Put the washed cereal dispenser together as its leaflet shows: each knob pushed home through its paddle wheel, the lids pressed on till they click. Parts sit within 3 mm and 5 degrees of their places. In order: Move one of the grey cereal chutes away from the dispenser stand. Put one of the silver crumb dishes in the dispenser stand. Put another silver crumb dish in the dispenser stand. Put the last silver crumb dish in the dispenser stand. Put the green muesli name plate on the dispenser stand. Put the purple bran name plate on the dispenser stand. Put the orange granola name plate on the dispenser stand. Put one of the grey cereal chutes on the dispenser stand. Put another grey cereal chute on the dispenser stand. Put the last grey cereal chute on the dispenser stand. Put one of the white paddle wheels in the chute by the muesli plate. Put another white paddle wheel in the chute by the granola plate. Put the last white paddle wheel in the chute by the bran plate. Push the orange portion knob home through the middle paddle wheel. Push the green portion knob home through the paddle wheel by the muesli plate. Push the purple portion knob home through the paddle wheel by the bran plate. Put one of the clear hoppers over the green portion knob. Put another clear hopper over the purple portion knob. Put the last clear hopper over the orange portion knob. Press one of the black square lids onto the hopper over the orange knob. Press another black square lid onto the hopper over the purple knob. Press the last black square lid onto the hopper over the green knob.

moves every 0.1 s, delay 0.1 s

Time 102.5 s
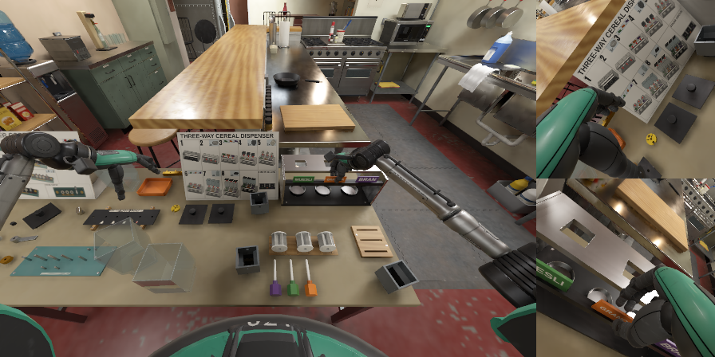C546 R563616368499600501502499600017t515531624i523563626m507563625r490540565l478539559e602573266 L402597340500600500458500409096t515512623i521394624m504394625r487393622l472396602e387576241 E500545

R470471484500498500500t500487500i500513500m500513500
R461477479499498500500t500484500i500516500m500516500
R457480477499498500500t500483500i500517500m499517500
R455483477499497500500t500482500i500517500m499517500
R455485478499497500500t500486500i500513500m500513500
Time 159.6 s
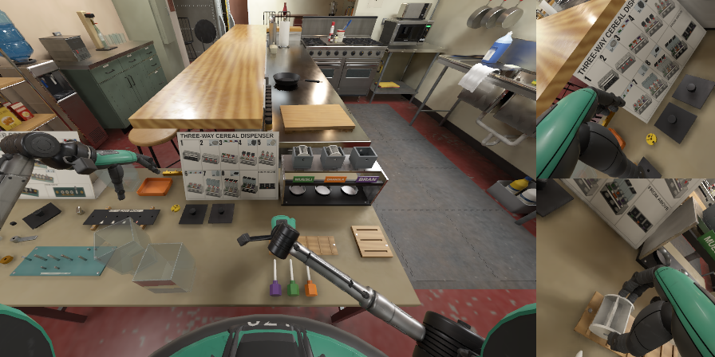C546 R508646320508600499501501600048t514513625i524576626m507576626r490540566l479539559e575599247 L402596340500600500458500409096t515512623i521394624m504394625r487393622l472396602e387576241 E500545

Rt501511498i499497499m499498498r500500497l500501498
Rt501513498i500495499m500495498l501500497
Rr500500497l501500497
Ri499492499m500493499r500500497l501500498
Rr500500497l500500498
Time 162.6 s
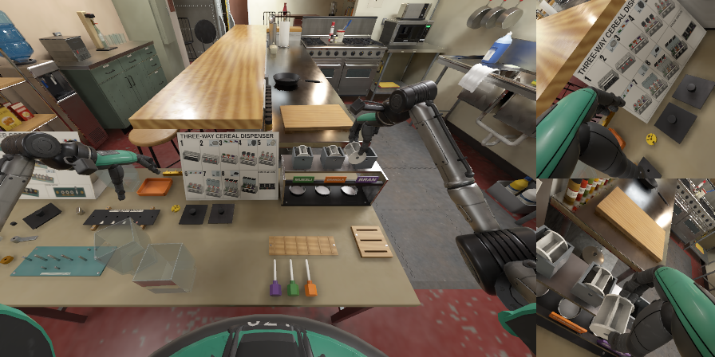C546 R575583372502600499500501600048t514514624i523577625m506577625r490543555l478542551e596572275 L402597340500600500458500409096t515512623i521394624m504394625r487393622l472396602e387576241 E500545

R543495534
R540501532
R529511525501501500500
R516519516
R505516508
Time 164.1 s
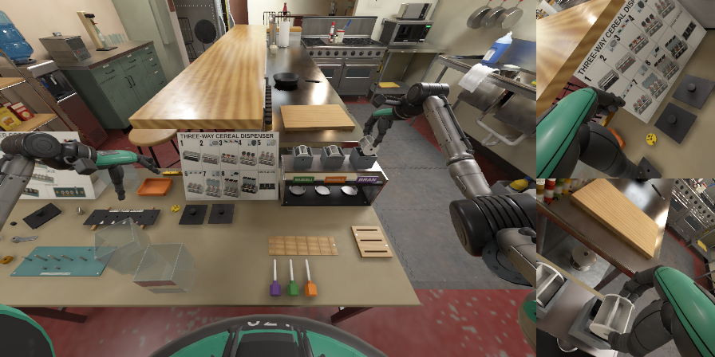C546 R594590389499600498500502600048t514514624i523577625m506577625r490543555l478542551e592562285 L402597340500600500458500409096t515512623i521394624m504394625r487393622l472396602e387576241 E500545

R500519500
R500521499
R500519499
R500512499
R500504500
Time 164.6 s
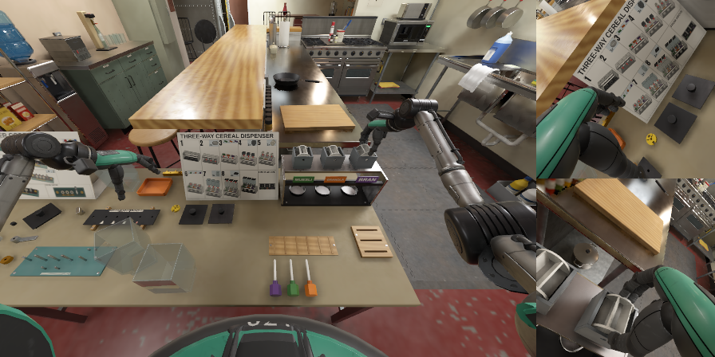C546 R594600389499600498500502600048t514514624i523577625m506577625r490543555l478542551e591565283 L402597340500600500458500409096t515512623i521394624m504394625r487393622l472396602e387576241 E500545

hold
hold
Rt500510499i500496500m500496499
Rt500503500i500499500m500499500
Rt500499500i500501500m500501500
Rt500499500i500501500m500501500
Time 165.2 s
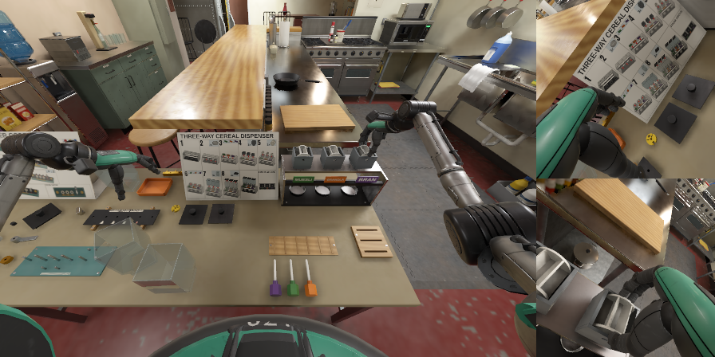C546 R594600389499600498500502600049t514513625i524577625m506578626r490543555l478542551e591566283 L402597340500600500458500409096t515512623i521394624m504394625r487393622l472396602e387576241 E500545

Rt500498500i500502500m500502500
Rt500498500i500502500m500502500
Rt500495500i500505500m500506500r500499501l500499501
Rt501497500i500505500r500499502l500500503
Rr500498506l500499504
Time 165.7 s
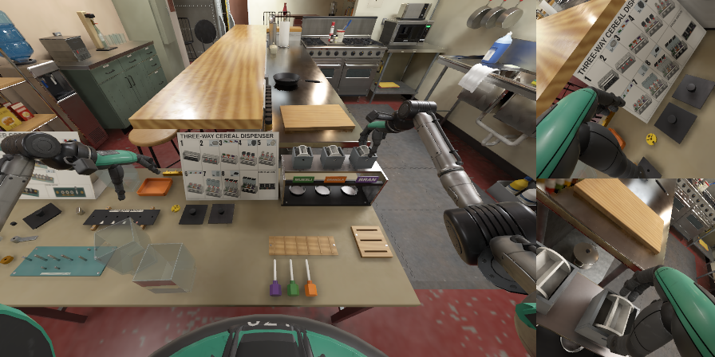C546 R594600389499600498500502600058t514509625i524582625m507583626r490543556l478541551e591566283 L402597340500600500458500409096t515512623i521394624m504394625r487393622l472396602e387576241 E500545

Rt501500500r500499504l501497504
Rr500499507l501498505
Rr500499505
Rt500501500r500499503
Rr500500502l500500501
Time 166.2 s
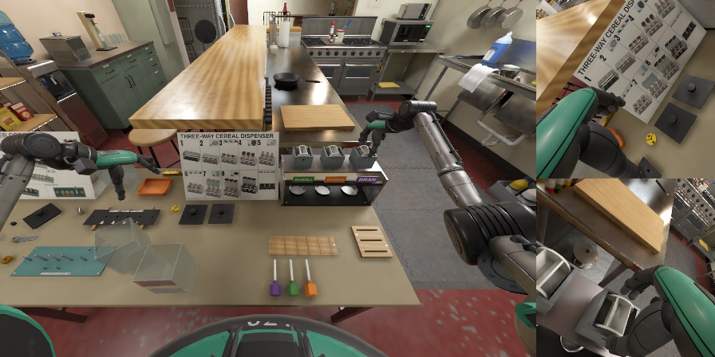C546 R594600389499600498500502600060t515509625i524584625m507585626r490540565l478539559e591566283 L402597340500600500458500409096t515512623i521394624m504394625r487393622l472396602e387576241 E500545

Rr500500501
R499497499
R498484496500498500500l501500501
R495471490501496500500t500502500i500497500m500497500
R486475475503491501500t500504500i500495500m500495500
R477489460504485501500t500504500i500495500m500495500e524520465
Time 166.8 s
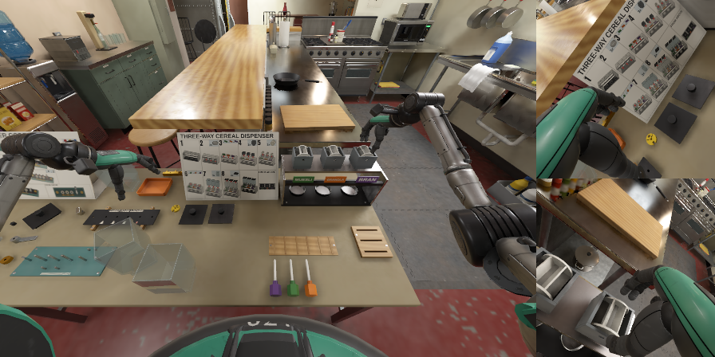C546 R592593387499600500496500600057t515510625i524583625m506583626r490540566l479539560e592565282 L402597340500600500458500409096t515512623i521394624m504394625r487393622l472396602e387576241 E500545

R473500450504482501500t500504500i500495500m500495500
R472504449505481501500t500504500i500497500
R472509450505480502500l500500499
R472514451505480502500t500507499i500496500m500496499r500500498l500500498
R473519453504481502500t500501500i500499500m500499500r499500500l500499500
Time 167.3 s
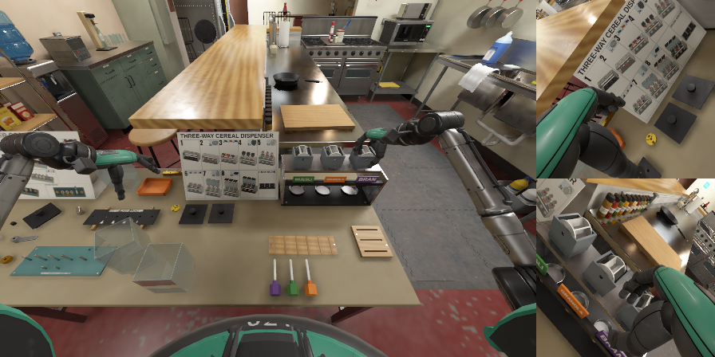C546 R579593363496600509466490593046t515516625i524577625m506577626r490540566l479539559e604575262 L402596340500600500458500409096t515512623i521394624m504394625r487393622l472396602e387576241 E500545

R473522454504481502500i500501500m500501500r500500501l500500501
R474525454505481502500r500500501
R475527454505481502500
R475528455505481502500e499508458
R476527456505481501500e496507461
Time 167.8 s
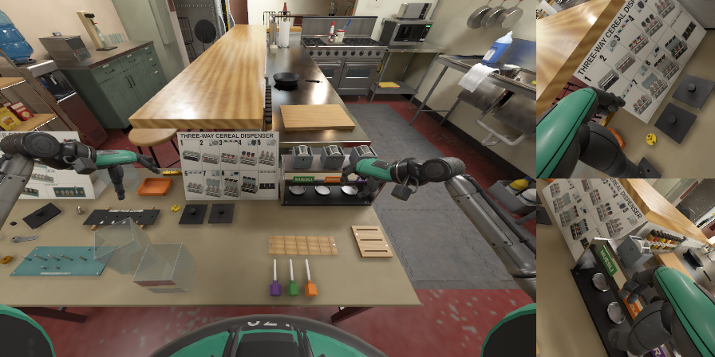C546 R565605340490598516438481576045t515517625i524577625m506577625r490540566l479539560e608580239 L402596340500600500458500409096t515512623i521394624m504394625r487393622l472396602e387576241 E500545

R475528456505481501500
R475528456505481501500
R476527456505482502500
R476527456505482502500
R476527456505482501500
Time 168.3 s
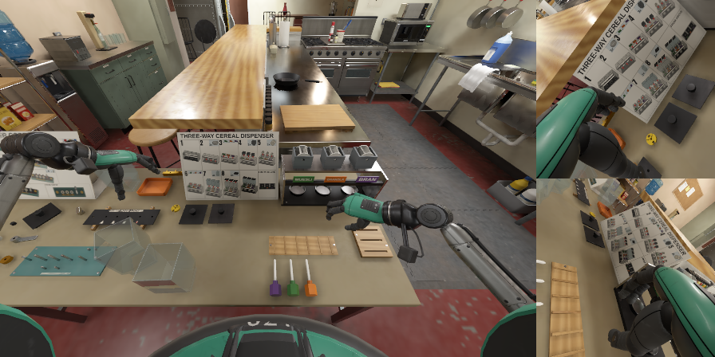C546 R553619317482596522418473550045t515517625i524577625m506577625r490540566l479539560e606582219 L402597340500600500458500409096t515512623i521394624m504394625r487393622l472396602e387576241 E500545

R476527457505481501500
R476527457505481501500
R476527457505481501500
R476527457506482501500
R478527459505483501500
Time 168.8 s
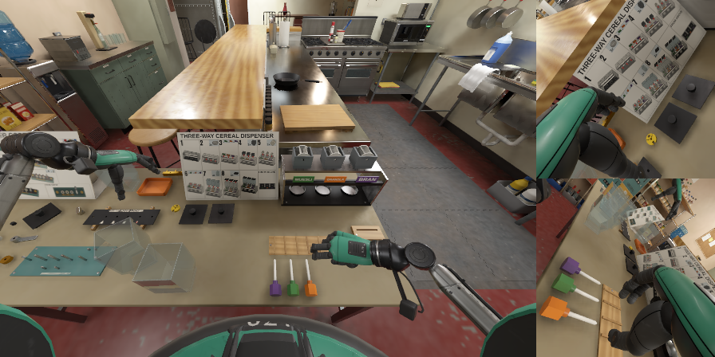C546 R540632295473593524407468518045t515517625i524577625m506577625r490540566l479539560e603581206 L402597340500600500458500409096t515512623i521394624m504394625r487393622l472396602e387576241 E500545

R483529469504487501500
R490528481502492501500
R495519491501496500500
R499507498500498500500
hold
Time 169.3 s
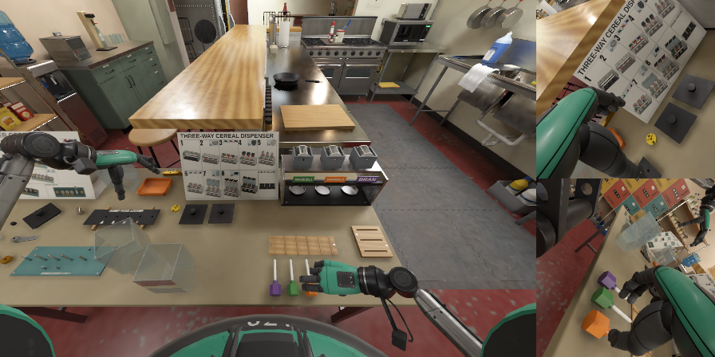C546 R533644284468592524406467500045t515517625i524577625m506577625r490540566l479539560e599582202 L402597340500600500458500409096t515512623i521394624m504394625r487393622l472396602e387576241 E500545

hold
R500499500
hold
R499502498
R498508495500501500500
R498514495
R499518497
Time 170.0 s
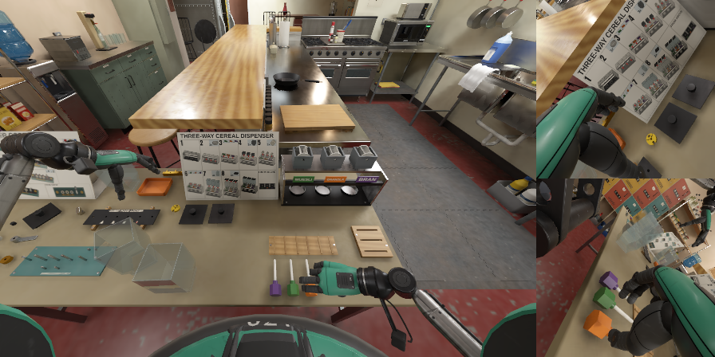C546 R533646283468592524406467501045t515517625i524577625m506577625r490540566l479539560e599582202 L402597340500600500458500409096t515512623i521394624m504394625r487393622l472396602e387576241 E500545

R500520499500500499500
R500520500
R501515501
R500508500
hold
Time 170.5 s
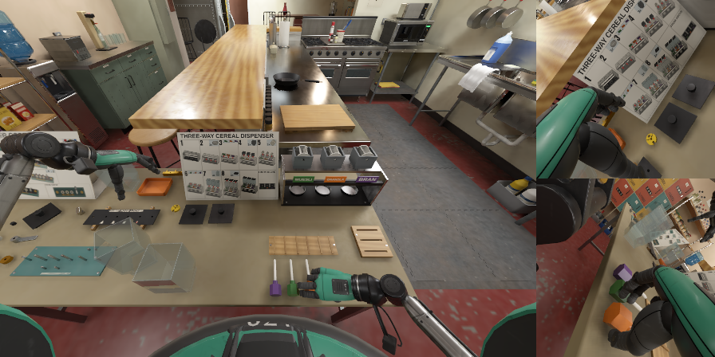C546 R532655282468592524406467501045t515517625i524577625m506577625r490540566l479539560e596585202 L402597340500600500458500409096t515512623i521394624m504394625r487393622l472396602e387576241 E500545

Rt500503500i500497500m500497500
Rt500509500i500491500m500491500
Rt500512500i500488500m500488500
Rt500508500
Rt501503499i499498499m500499499r500500499l500500499
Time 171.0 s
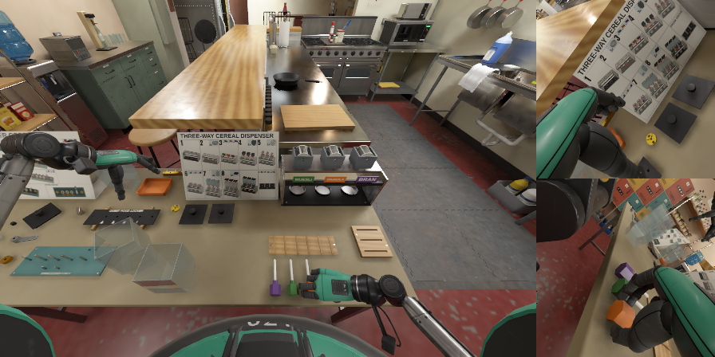C546 R532656282469592524405467501030t515524625i524569626m507569626r490540566l479539560e596585202 L402597340500600500458500409096t515512623i521394624m504394625r487393622l472396602e387576241 E500545

Rt501510497i499497498m500499498r500500497l501500497
Rt502515496i499495498m499496498
Rt501513497r500500497l501501497
Rt501512497i499491498m500493498r500500497
Rt501512497r500500497l500500498
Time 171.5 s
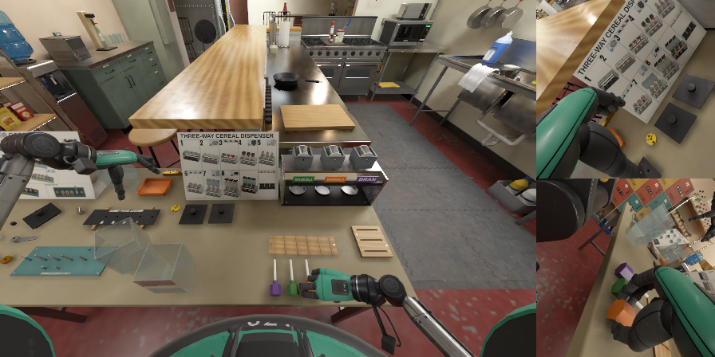C546 R532656282468592524405467501028t515527624i524569625m506569625r490540563l479539557e596585203 L402597340500600500458500409096t515512623i521394624m504394625r487393622l472396602e387576241 E500545

Rr500500497l500500498
R500497500t501513497l500500498
R500488500r500501497l500501498
R501477501
R504469509500500499500
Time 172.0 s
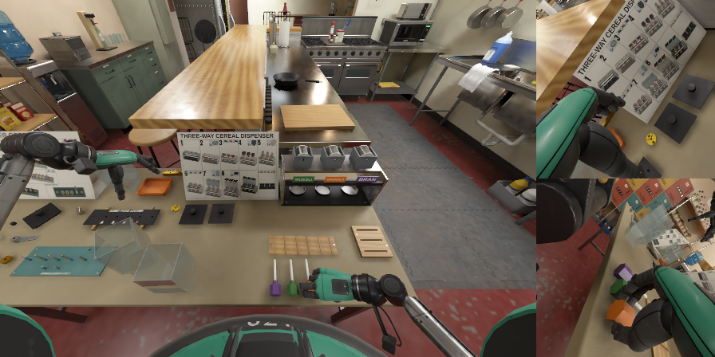C546 R532654282468592524405467501027t515526624i524569625m507568625r490540559l479540553e596585202 L402597340500600500458500409096t515512623i521394624m504394625r487393622l472396602e387576241 E500545

R508467518500500497500r500501499l500501498
R513468531500500495500
R517470539500499493500e512502530
R519472544500499492500i499493499m499494498r499501499
R519472543500500492500
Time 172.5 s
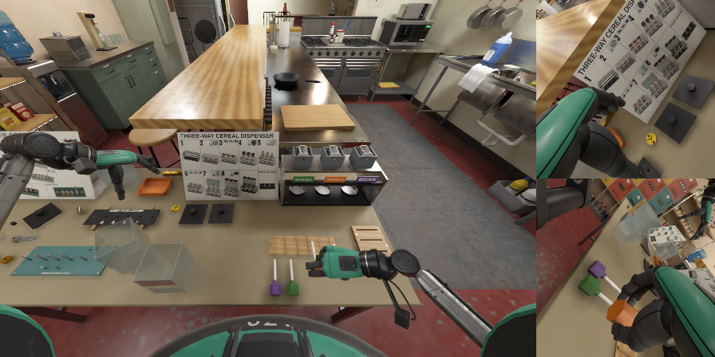C546 R538638294475594524403474500027t515526624i524569625m507568625r490542557l478541551e603582210 L402596340500600500458500409096t515512623i521394624m504394625r487393622l472396602e387576241 E500545

R519472543500500492500
R519471542500500493500
R519471543500500493500
R519472543500500492500
R519472543500500492500
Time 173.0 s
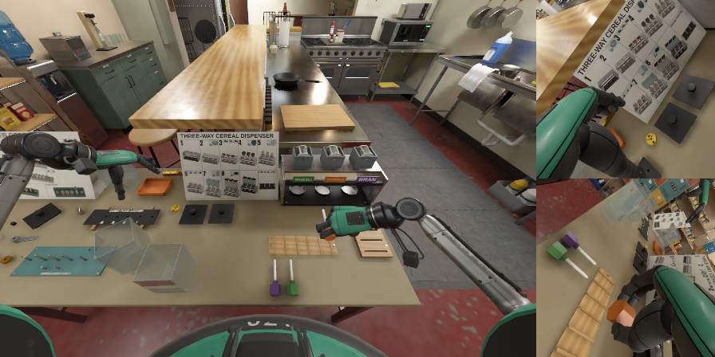C546 R548624316487596523401487500027t515526624i523569626m506568625r490542556l478542551e607582230 L402597340500600500458500409096t515512623i521394624m504394625r487393622l472396602e387576241 E500545

R519472543500499492500
R519472543501499492500
R519472542501500492500
R518474541501500493500
R516477540500500494500
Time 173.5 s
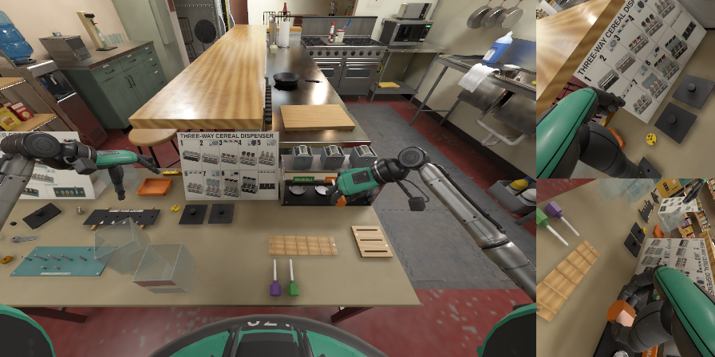C546 R558610338501597523400501499027t515526624i523569626m506568625r490542556l478542551e606578253 L402597340500600500458500409096t515512623i521394624m504394625r487393622l472396602e387576241 E500545

R511489536500500495500
R505500529
R501505516
hold
hold
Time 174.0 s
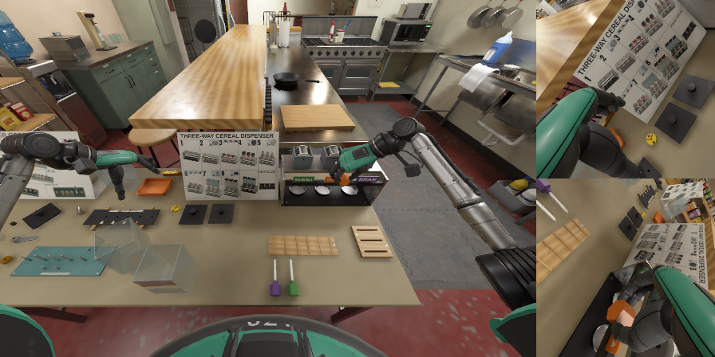C546 R563606354507597523400508498027t515526624i523569626m506568625r490542556l478542551e601574267 L402597340500600500458500409096t515512623i521394624m504394625r487393622l472396602e387576241 E500545

hold
R501500503500500499500
R501500507
R500500512
R500500515
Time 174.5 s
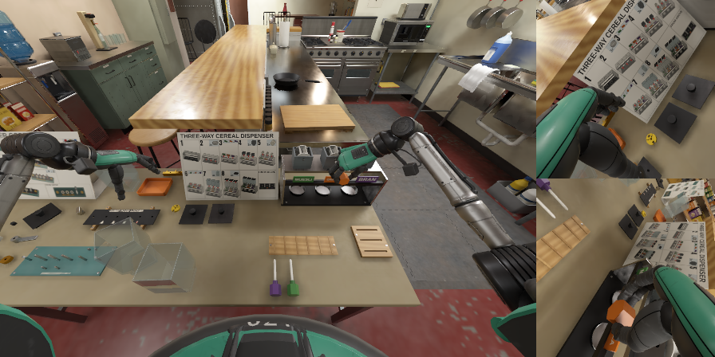C546 R563606355508597523400509498027t515526624i523569626m506568625r490542556l478542551e600573269 L402597340500600500458500409096t515512623i521394624m504394625r487393622l472396602e387576241 E500545

R501500517
R500500517
R500499517
R500499517
R501500517
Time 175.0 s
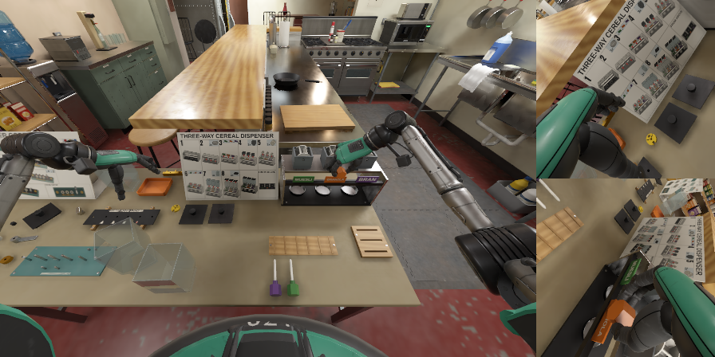C546 R563606363508597523400508498027t514526624i523569626m506568625r490542556l478542551e595571276 L402597340500600500458500409096t515512623i521394624m504394625r487393622l472396602e387576241 E500545

R500500516
R500499514
R500499512
R501499510
R500499509
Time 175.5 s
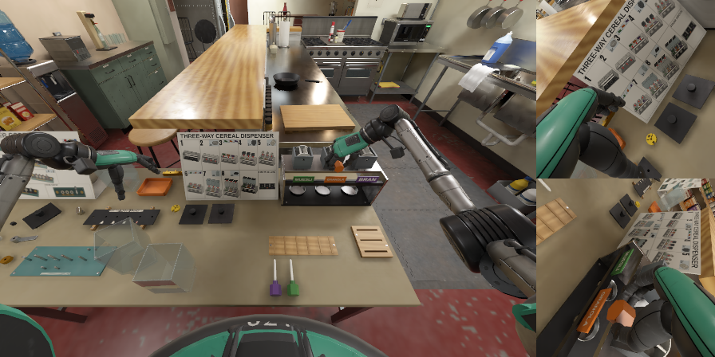C546 R564606371508597523400508498027t514526624i523569626m506568625r490542556l478542551e590567283 L402597340500600500458500409096t515512623i521394624m504394625r487393622l472396602e387576241 E500545

Ri499492498r500501499
R500500502
hold
hold
hold
Rt501509498i500494499m500496499
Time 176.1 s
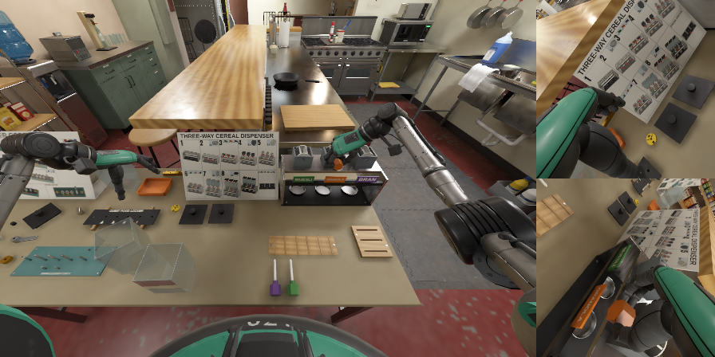C546 R564606374508597523400509498027t514526624i523569626m506568625r490543556l478542551e588566285 L402597340500600500458500409096t515512623i521394624m504394625r487393622l472396602e387576241 E500545

Rt500503500i500498500m500499500
Rt500499500i500501500m500501500
Rt500499500i499501500m500501500
Rt500498500i500502500m500502500
Rt500498500i500503500m500503500
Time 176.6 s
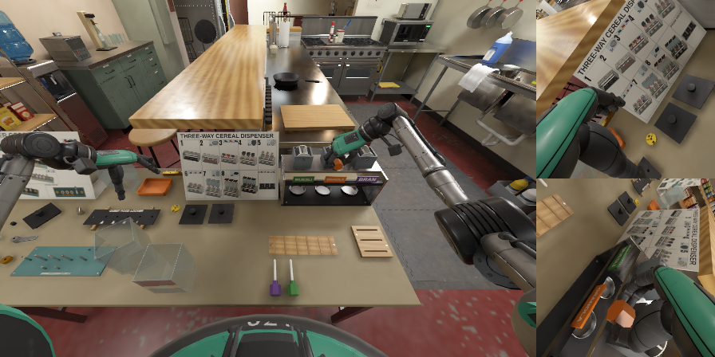C546 R564606374508597523400509498031t514524624i523570626m506570625r490543556l478542551e588566285 L402597340500600500458500409096t515512623i521394624m504394625r487393622l472396602e387576241 E500545

Rt500495500i500505500m500505500r500499502l500499501
Rt501495500r500498504l500499504
Rl501498506
Rr500499506
Rl500500502
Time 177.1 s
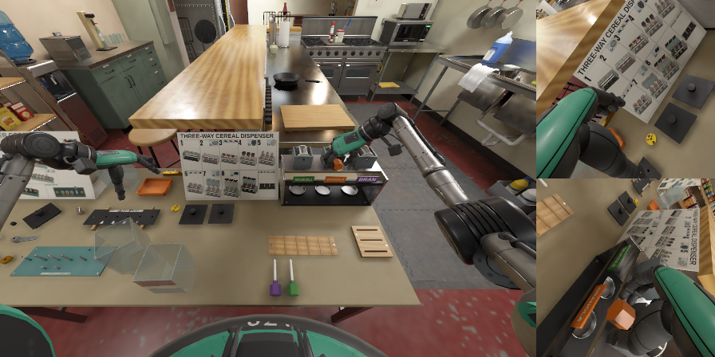C546 R564606374508597523400509498041t515519624i523575626m506575626r490541560l478540555e588566285 L402597340500600500458500409096t515512623i521394624m504394625r487393622l472396602e387576241 E500545

Rr500500504l500500502
hold
Rr500500502l501499502
Rl501500502
R500497498
R500486488
R498478477t500498500i500501500m500502500
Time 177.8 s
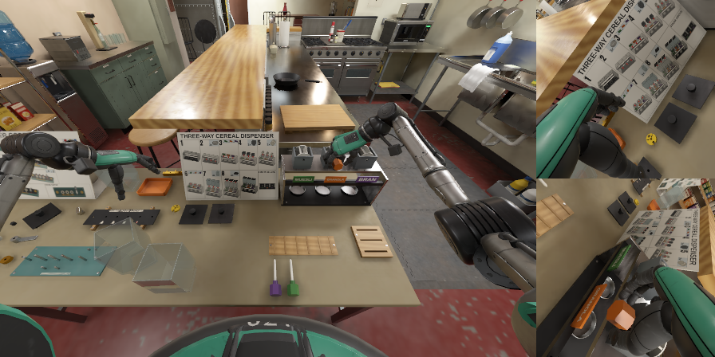C546 R564606373508597523400509498042t515518624i523575626m506575626r490541566l479539559e589566284 L402597340500600500458500409096t515512623i521394624m504394625r487393622l472396602e387576241 E500545

R493485466500500502500
R486500459500500504500
R481513455500500506500
R478520455499500507500
R477523455499500507500
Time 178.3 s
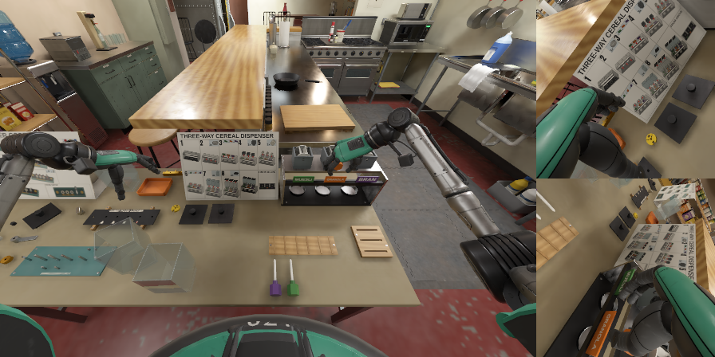C546 R558602357504597524400504499045t515517624i523576626m506577626r490541566l479539560e598574271 L402597340500600500458500409096t515512623i521394624m504394625r487393622l472396602e387576241 E500545

R477523455499500507500
R477523455500500507500
R477523456500500507500
R478523456499500507500
R477523456499500507500
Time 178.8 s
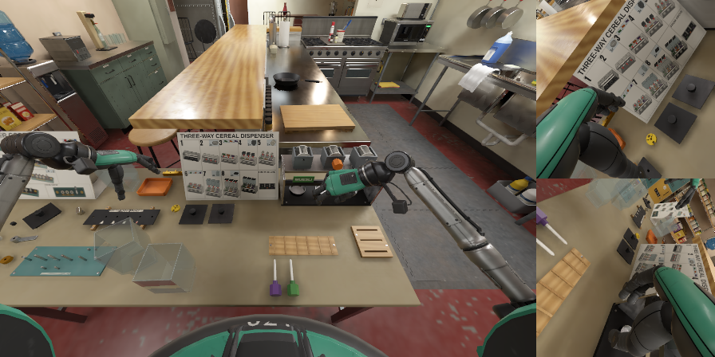C546 R546614334493597524400493499045t515517624i523576626m506577626r490541566l479539560e603582250 L402597340500600500458500409096t515512623i521394624m504394625r487393622l472396602e387576241 E500545

R477523455499500507500
R477523455500500507500
R477523456500500507500
R477523456500500507500e494504459
R478522456500500507500
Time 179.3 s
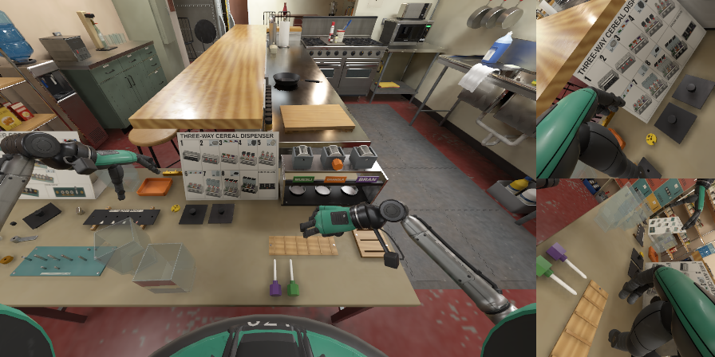C546 R534625311481595524402481500045t515517624i523576626m506577626r490541566l479539560e604585229 L402597340500600500458500409096t515512623i521394624m504394625r487393622l472396602e387576241 E500545

R477523456500500507500
R477523456499500506500
R479524459499500506500
R485525470500500505500
R491526481500500503500
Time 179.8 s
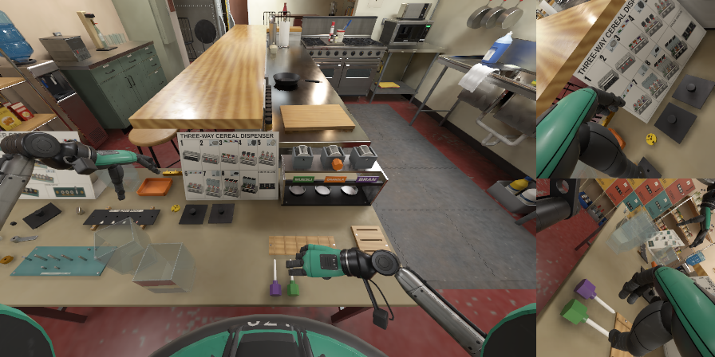C546 R522637289470593523405470501045t515517624i523576626m506577626r490541566l479539560e600585210 L402597340500600500458500409096t515512623i521394624m504394625r487393622l472396602e387576241 E500545

R496517492
R499506498
hold
hold
R498506497
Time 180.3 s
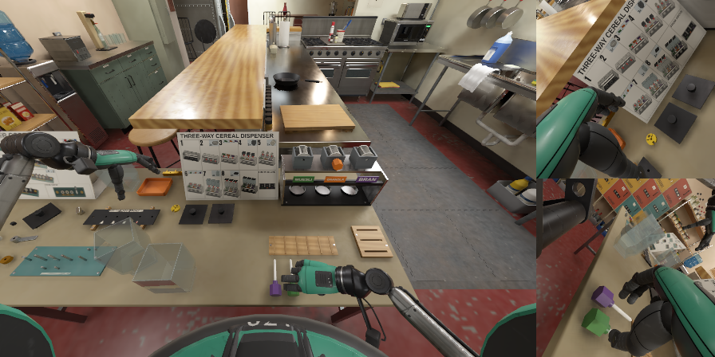C546 R520644284468592524406467501045t515517624i523576626m506577626r490541566l479539560e598585206 L402597340500600500458500409096t515512623i521394624m504394625r487393622l472396602e387576241 E500545

R496512494
R496517495
R499519498
R500520500
R501518500
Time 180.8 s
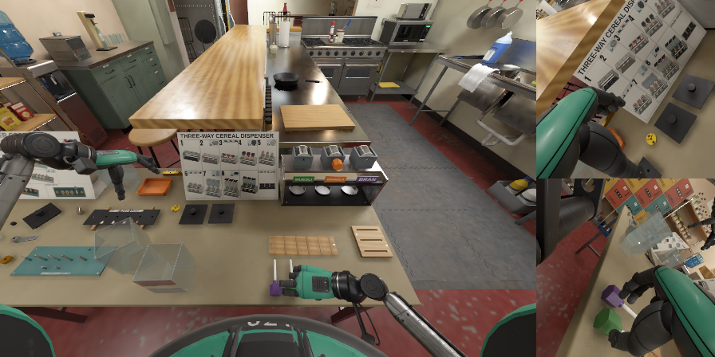C546 R519650282468592523406467501045t515517624i523576626m506577626r490541566l479539560e596587206 L402597340500600500458500409096t515512623i521394624m504394625r487393622l472396602e387576241 E500545

R500512500
hold
hold
Rt500503501i500496500m500497500
Rt501508501i500490500m500491500
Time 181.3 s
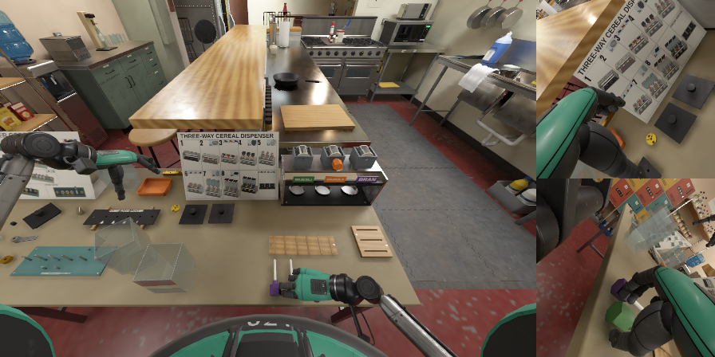C546 R519655283468592524406467501044t514517624i523576626m506577626r490541566l479539560e594588207 L402597340500600500458500409096t515512623i521394624m504394625r487393622l472396602e387576241 E500545

Rt501512500i500486500m500488500
Rt501511500i500493500m500489500
Rt500501499i500498499
Rt501507498i499494498m500498498
Rt501513496i499491497m500497497r500500498l500500498
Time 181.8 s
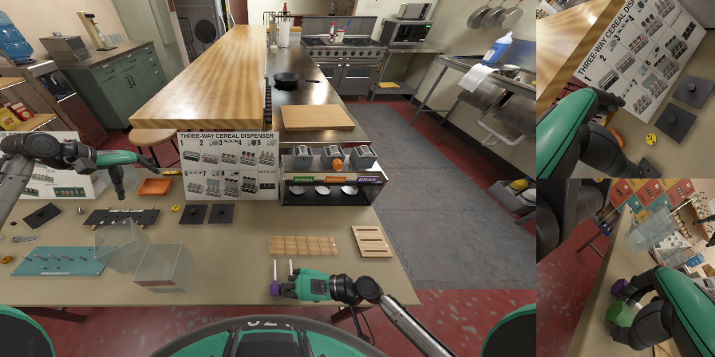C546 R519655282468592524406467500029t515523625i524567626m506566626r490541566l479539560e594588206 L402597340500600500458500409096t515512623i521394624m504394625r487393622l472396602e387576241 E500545

Rt502518495i499490497m500495497r500500497
Rt502517496i499490498m500494498r500500497l501500497
Rr500500497
Rm499493498r500500497l501501498
Rr500500497l500500498
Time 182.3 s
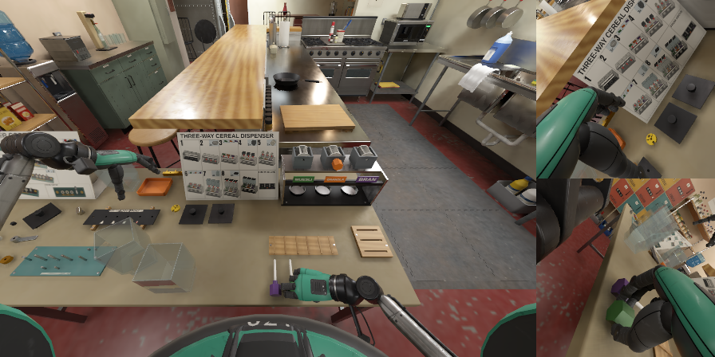C546 R519656282468592523406467501027t515525624i524567626m507567625r490540562l479539556e594588206 L402597340500600500458500409096t515512623i521394624m504394625r487393622l472396602e387576241 E500545

hold
R500498500t502515496r500501497l500500498
R500488500e501497496
R501477501r500501498l500501498
R502470508500500498500
R503468517500500497500r500501498l500501498
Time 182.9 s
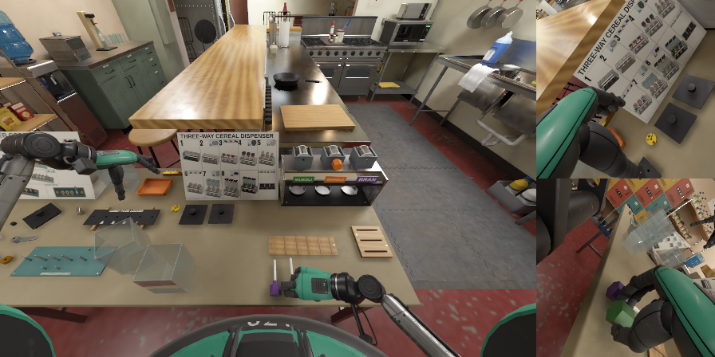C546 R519651282468592523406467501027t515525624i524567626m506567625r490541558l478540553e595587205 L402597340500600500458500409096t515512623i521394624m504394625r487393622l472396602e387576241 E500545

R505468530500500495500
R507470539500500493500
R508471544500500492500
R509471544500500492500
R509471543500500492500e497507543
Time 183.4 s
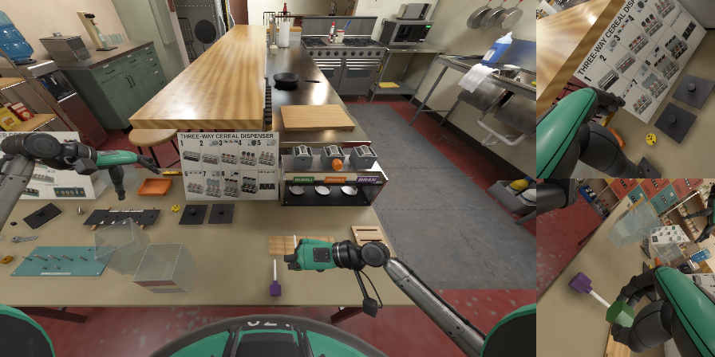C546 R522636298477595523403477500027t515525624i524567626m506567625r490542556l478541551e598589218 L402597340500600500458500409096t515512623i521394624m504394625r487393622l472396602e387577241 E500545

R509471543500500492500e495506544
R508471543500500492500
R508471544500500492500
R508471544500500492500
R509471544500500492500
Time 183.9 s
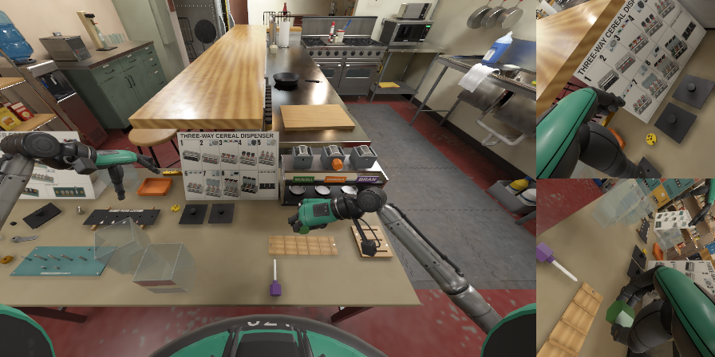C546 R527621320491597523400491500027t515525624i524567626m506567625r490542556l478541551e597590241 L402596340500600500458500409096t515512623i521394624m504394625r487393622l472396602e387576241 E500545

R509471543500500493500
R508472543500500493500
R508474542501499493500
R507478540501499493500
R505489535500500495500
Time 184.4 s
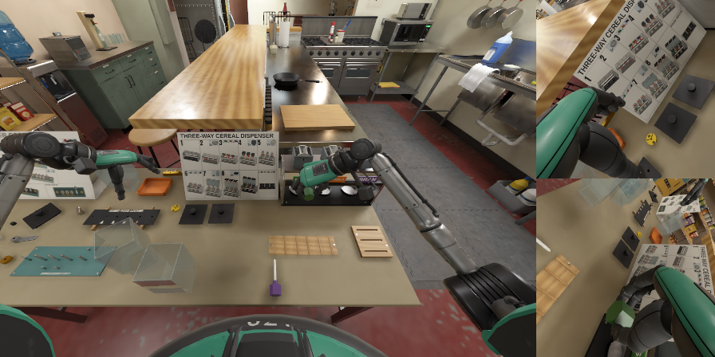C546 R532607342504597523400504499027t515525624i524567626m506567625r490542556l478541551e591584265 L402596340500600500458500409096t515512623i521394624m504394625r487393622l472396602e387576241 E500545

R502500527
R501505515
hold
R500500500
hold
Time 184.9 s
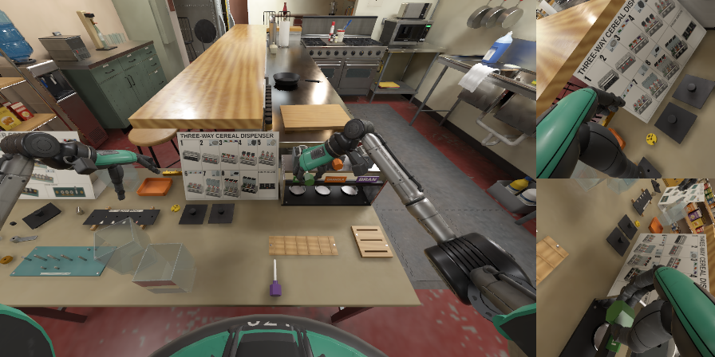C546 R533606354508597522400508499027t515525624i524567626m506567625r490542556l478541551e587579274 L402597340500600500458500409096t515512623i521394624m504394625r487393622l472396602e387576241 E500545

hold
R499500504500501500500
R498500509500502501500
R498500513
R499500515
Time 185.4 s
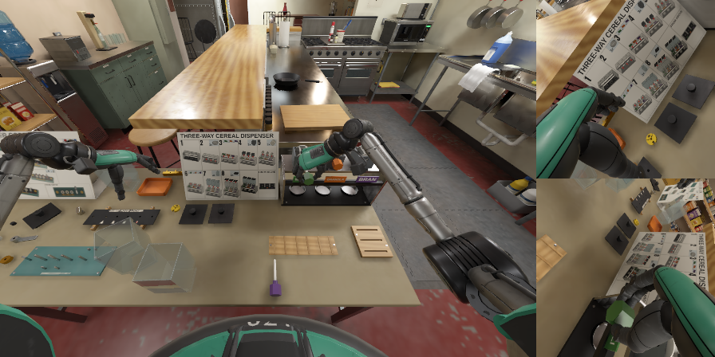C546 R533606355508597522400508500027t515525624i524567626m506567625r490542556l478541551e586579275 L402596340500600500458500409096t515512623i521394624m504394625r487393622l472396602e387576241 E500545

R500499517
R500499517t503515497i498489497r499501500l500501500
R500499517
R500499517
R500499517
